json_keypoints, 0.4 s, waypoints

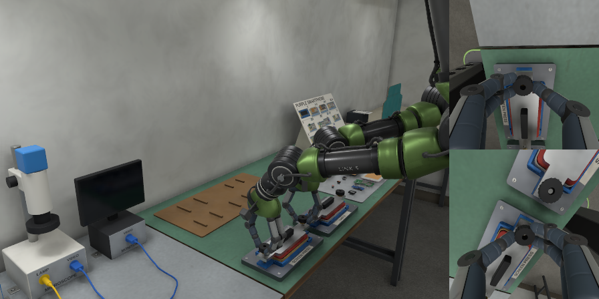R 337 51 69, -3 -3 -100, -82 -58 4, 20, tips 0 -20 144, 12 17 146, -12 17 147. L 334 247 71, -4 0 -100, 99 -9 -4, 21, tips 0 20 145, 12 -19 147, -12 -18 146. Base. Camera -114 898 569, 63 -71 -30, -75 -66 -1
{"right": {"points": [340.7, 54.6, 188.9, 353.1, 62.9, 68.1, 320.7, 40.0, 69.8], "thumb": [0.0, -19.5, 144.4], "index": [11.5, 17.3, 146.3], "middle": [-11.5, 17.3, 146.6]}, "left": {"points": [338.7, 247.0, 190.5, 354.5, 244.9, 69.8, 313.5, 248.8, 71.3], "thumb": [0.0, 19.9, 145.2], "index": [11.5, -18.7, 146.9], "middle": [-11.5, -18.1, 146.1]}, "base": [0.0, 0.0, 0.000]}

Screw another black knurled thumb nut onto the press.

{"right": {"points": [341.8, 52.9, 183.7, 349.2, 54.5, 63.3, 324.7, 47.9, 64.4], "thumb": [0.0, -10.8, 141.7], "index": [11.5, 9.7, 143.6], "middle": [-11.5, 8.8, 143.6]}, "left": {"points": [337.9, 244.3, 186.0, 345.1, 240.2, 65.6, 321.5, 251.4, 66.7], "thumb": [0.0, 12.5, 143.0], "index": [11.5, -11.6, 144.9], "middle": [-11.5, -13.0, 144.3]}, "base": [-0.2, 0.8, 0.000]}
